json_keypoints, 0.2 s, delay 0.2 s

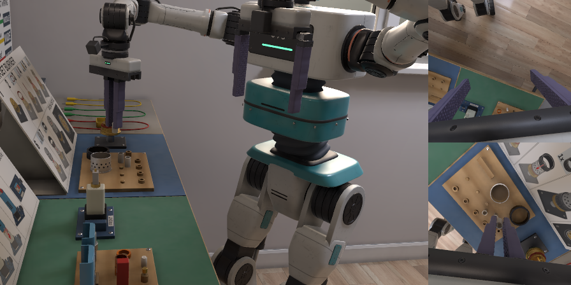R 498 -210 971, 1 0 -100, 25 -97 0, 14. L 439 221 1124, 0 0 -100, 0 100 0, 128. Base. Camera 1123 788 1323, -67 -68 -32, -73 68 8
{"right": {"points": [497.4, -209.9, 1090.5, 494.0, -193.2, 970.6, 502.4, -225.9, 970.5]}, "left": {"points": [439.4, 220.9, 1244.4, 439.1, 294.7, 1124.2, 439.4, 146.7, 1124.5]}, "base": [0.0, 0.0, 0.000]}

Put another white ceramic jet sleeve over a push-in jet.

{"right": {"points": [460.0, -294.4, 1099.2, 457.3, -284.7, 979.2, 462.3, -304.1, 979.2]}, "left": {"points": [439.1, 220.9, 1244.6, 439.0, 294.8, 1124.5, 439.3, 146.8, 1124.6]}}
